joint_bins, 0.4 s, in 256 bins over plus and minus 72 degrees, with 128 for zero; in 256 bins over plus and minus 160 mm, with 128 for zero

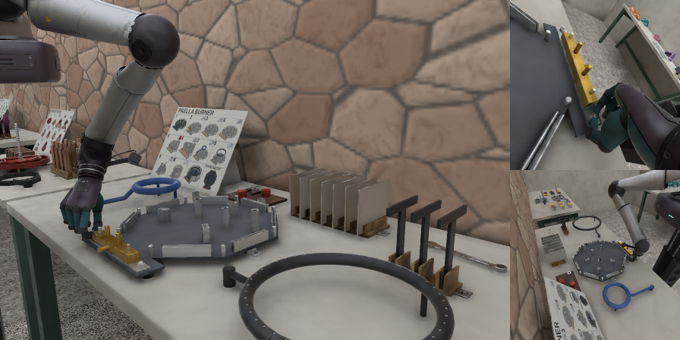R joints 37 109 27 116 61 -78 38, 181 -50 839, 0 0 -100, -48 -88 0, 2, tips 19 34 106, 18 58 108, 7 43 70, -10 40 62, -21 39 56. Torso joints 962. Base. Camera 157 -1024 1189, 41 89 -22, 91 -42 -2

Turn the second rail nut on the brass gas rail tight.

166 128 140 119 158 142 151 0 128 127 128 128 129 129 128 128 125 128 128 126 128 128 126 127 128 128 128
